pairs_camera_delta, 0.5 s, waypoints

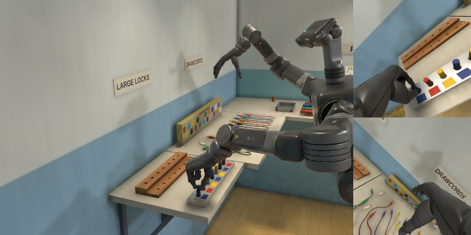R 247 -200 1592, 4 96 28, -96 -4 28, 96, tips 15 -12 123, 21 106 124, 4 106 125, -13 107 122, -28 104 102. L 73 229 1104, -1 95 30, 91 13 -39, 0, tips 15 -37 124, 16 -59 125, 7 -45 62, -10 -43 56, -22 -42 51. Base. Camera 583, -4 -96 -28

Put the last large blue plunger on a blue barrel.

R: position x=-2 y=+0 z=+0 thumb thumb_x=+0 thumb_y=+0 thumb_z=+0 | L: position x=+1 y=-1 z=-2 rotation rx=-0.2 ry=+0.1 rz=-0.6 grip=+2 thumb thumb_x=+0 thumb_y=+2 thumb_z=+0 index index_x=+0 index_y=-2 index_z=+0 middle middle_x=+0 middle_y=+1 middle_z=+0 ring ring_x=+0 ring_y=+0 ring_z=+0 little little_x=+1 little_y=+1 little_z=+1 | base forward=+0 left=+0 turn_left=+0.0
